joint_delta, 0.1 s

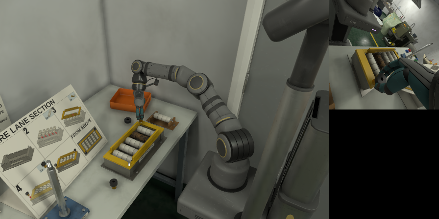R joints 42 64 52 50 -14 100 -120, 512 -97 855, 1 0 -100, -44 90 0, 22, tips 14 22 104, 21 56 105, 6 56 105. Torso joints 448. Base. Camera -45 705 1582, 39 -72 -58, -87 -49 3

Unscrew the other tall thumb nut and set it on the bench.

R475515496462483543463485t502519494i498489497m500493498 B500500500
